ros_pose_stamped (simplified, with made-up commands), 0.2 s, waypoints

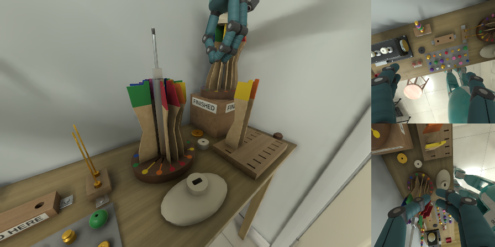R 471 -200 1065, -11 15 -98, -98 -18 8, 9, tips 0 -14 145, 12 13 146, -12 13 146. L 340 322 1127, 1 0 -100, 0 -100 0, 126, tips 0 75 145, 12 -74 147, -12 -74 147. Base. Head -19 27. Camera 194 -30 1055, 84 -29 -45, -32 -95 0
right_pose: {position: {x: 0.4712, y: -0.2002, z: 1.0651}, orientation: {x: -0.764, y: 0.638, z: 0.090, w: 0.025}}
right_gripper: {position: 0.0095}
right_thumb: {thumb_x: 0.0000, thumb_y: -0.0137, thumb_z: 0.1453}
right_index: {index_x: 0.0115, index_y: 0.0130, index_z: 0.1464}
right_middle: {middle_x: -0.0115, middle_y: 0.0128, middle_z: 0.1464}
left_pose: {position: {x: 0.3400, y: 0.3219, z: 1.1266}, orientation: {x: 1.000, y: 0.001, z: 0.005, w: 0.002}}
left_gripper: {position: 0.1261}
left_thumb: {thumb_x: 0.0000, thumb_y: 0.0751, thumb_z: 0.1454}
left_index: {index_x: 0.0115, index_y: -0.0741, index_z: 0.1465}
left_middle: {middle_x: -0.0115, middle_y: -0.0741, middle_z: 0.1465}
base: {forward: 0.0000, left: 0.0000, turn_left: 0.000}
head: {pan: -0.330, tilt: 0.471}

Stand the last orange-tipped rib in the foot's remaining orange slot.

right_pose: {position: {x: 0.4724, y: -0.2179, z: 1.0641}, orientation: {x: -0.837, y: 0.541, z: 0.088, w: 0.015}}
right_thumb: {thumb_x: 0.0000, thumb_y: -0.0138, thumb_z: 0.1453}
right_index: {index_x: 0.0115, index_y: 0.0131, index_z: 0.1463}
right_middle: {middle_x: -0.0115, middle_y: 0.0129, middle_z: 0.1463}
left_pose: {position: {x: 0.3400, y: 0.3220, z: 1.1265}, orientation: {x: 1.000, y: 0.001, z: 0.005, w: 0.002}}
base: {forward: -0.0001, left: -0.0001, turn_left: 0.000}
head: {pan: -0.329, tilt: 0.469}
